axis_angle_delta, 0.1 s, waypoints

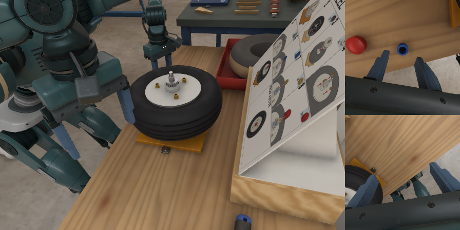R 460 -311 255, 1 0 -100, -50 -87 -1, 97. L 366 195 60, 0 0 -100, -52 -85 0, 48. Base. Camera 685 -541 529, -29 70 -65, 95 30 -10

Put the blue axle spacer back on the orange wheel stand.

right position: 0.0 0.0 0.1
left position: 0.1 0.0 -0.2; rotation: 0.26 0.13 0.96 0.3
base: 0.0 0.0 0.0
